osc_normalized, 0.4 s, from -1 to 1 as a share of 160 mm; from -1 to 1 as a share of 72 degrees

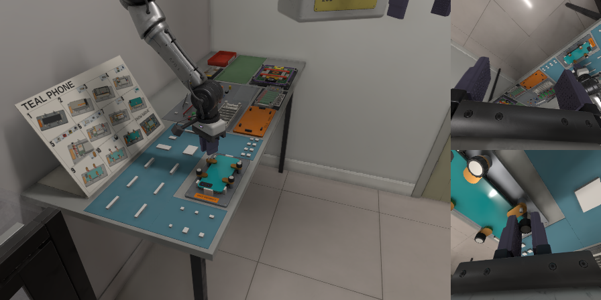R 210 -454 871, 0 0 -100, -88 -48 -1, 17. L 444 -66 1290, 0 0 -100, 0 -100 0, 94. Base. Camera 1007 -599 1413, -80 20 -56, 24 97 0

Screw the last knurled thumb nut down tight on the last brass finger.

[0.052, -0.026, -0.064, -0.005, 0.002, 0.031, 0.77, 0.000, 0.000, 0.000, 0.000, 0.000, 0.000, -1.00, 0.000, 0.000, 0.000]
